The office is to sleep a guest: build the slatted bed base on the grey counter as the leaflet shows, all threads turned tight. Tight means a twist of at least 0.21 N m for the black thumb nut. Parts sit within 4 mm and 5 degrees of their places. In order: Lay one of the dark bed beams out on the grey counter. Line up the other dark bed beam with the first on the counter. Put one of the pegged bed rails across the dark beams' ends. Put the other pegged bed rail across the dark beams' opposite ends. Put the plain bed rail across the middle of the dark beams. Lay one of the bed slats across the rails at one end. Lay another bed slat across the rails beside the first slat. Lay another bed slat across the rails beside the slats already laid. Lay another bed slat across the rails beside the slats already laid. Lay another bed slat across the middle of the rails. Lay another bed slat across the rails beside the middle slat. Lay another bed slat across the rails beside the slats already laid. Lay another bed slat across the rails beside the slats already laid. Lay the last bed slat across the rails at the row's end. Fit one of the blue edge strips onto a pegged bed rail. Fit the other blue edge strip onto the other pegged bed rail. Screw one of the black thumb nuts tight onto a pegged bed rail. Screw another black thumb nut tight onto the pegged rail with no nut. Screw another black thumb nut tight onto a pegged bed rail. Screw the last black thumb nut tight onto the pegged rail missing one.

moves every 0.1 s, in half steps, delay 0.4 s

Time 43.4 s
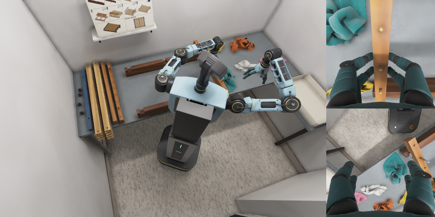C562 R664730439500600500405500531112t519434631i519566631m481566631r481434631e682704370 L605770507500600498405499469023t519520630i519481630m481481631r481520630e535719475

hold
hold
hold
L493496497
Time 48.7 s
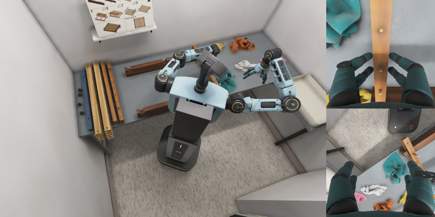C562 R664730439500600500405500531112t519434631i519566631m481566631r481434631e682704370 L604785506500600500405500469036t519526630i519474630m481474631r481526630e533727475

L496448501i500499501
L488430500
L471428498
L439436497
L404446496500502500500t500499500i500502500m500501500r500498500
L376462494i500501500r500499500
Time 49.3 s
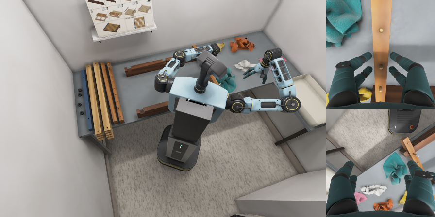C562 R664730439500600500405500531112t519434631i519566631m481566631r481434631e682704370 L604782506501600500405500469038t519528631i519473631m481473631r481528631e533725476

L360478494e361496528
L351492493e359502516
L350502493498502502500
L351508493
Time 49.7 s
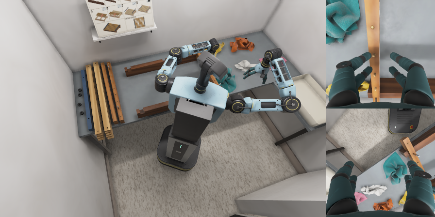C562 R665730439500600500405500531112t519434631i519566631m481566631r481434631e682704370 L597771506501600500405501469039t519527631i519473631m481473631r481527631e524721480

L351514493
L351516493
L350518493
L349520491
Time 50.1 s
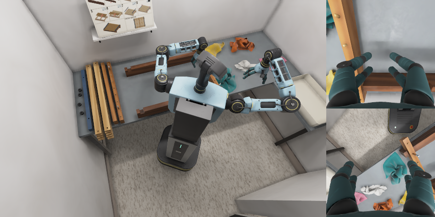C562 R664730439500600500405500531112t519434631i519566631m481566631r481434631e682704370 L574769505501600501405501470037t519527631i519473631m481474631r481527631e500721483

L351520493498502502500e380494439
L351522493
L351520493
L351522493
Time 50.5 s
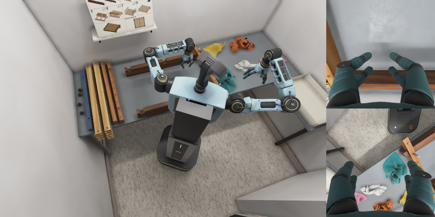C562 R664730439500600500405500531112t519434631i519566631m481566631r481434631e682704370 L551771504501600501404501471037t519527631i519473631m481474631r481527631e478723479

L351522493
L353522493500502502500
L353520493
L356518495
